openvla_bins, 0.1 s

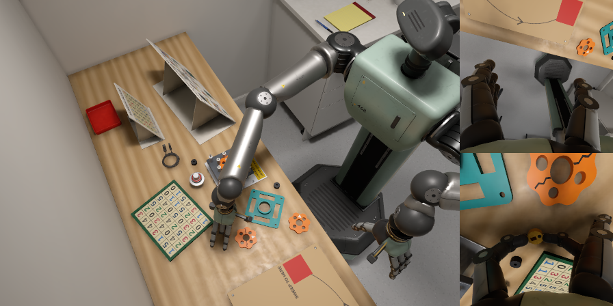R -9 255 1258, 4 51 86, -32 82 -48, 21, tips 0 -22 129, 23 96 135, 0 17 131, -23 99 131. L 403 260 930, 3 51 86, -60 -67 42, 126, tips 0 76 145, 23 -74 147, 0 -74 147, -23 -74 147. Base. Camera 1222, -4 -51 -86

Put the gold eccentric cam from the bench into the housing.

128 128 128 128 128 128 12 128 128 128 128 128 128 128 128 128 128 128 128 128 128 128 128 128 128 255 128 128 128 128 128 128 128 128 128 128 128 128 128 128 128
